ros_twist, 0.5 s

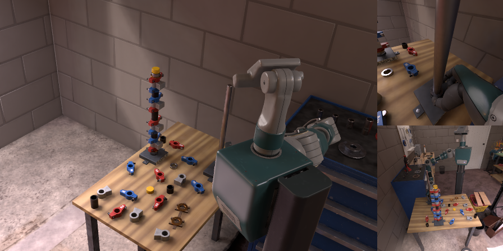R 564 -294 45, 31 41 -86, 82 -58 2, 20, tips 15 21 124, 16 67 126, 6 45 62, -10 43 56, -22 42 51. Base. Camera -543 656 1248, 68 -47 -57, -53 -85 6

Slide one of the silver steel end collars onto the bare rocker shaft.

twist: {linear: {x: -0.010, y: -0.008, z: 0.017}, angular: {x: 0.01, y: 0.02, z: 0.02}}
gripper: {position: 0.032}
thumb: {thumb_x: 0.000, thumb_y: -0.022, thumb_z: 0.000}
index: {index_x: 0.000, index_y: 0.028, index_z: -0.001}
middle: {middle_x: 0.000, middle_y: -0.002, middle_z: 0.008}
ring: {ring_x: -0.001, ring_y: -0.003, ring_z: 0.008}
little: {little_x: 0.001, little_y: -0.004, little_z: 0.004}
cmd_vel: {linear: {x: 0.000, y: 0.000}, angular: {z: 0.000}}
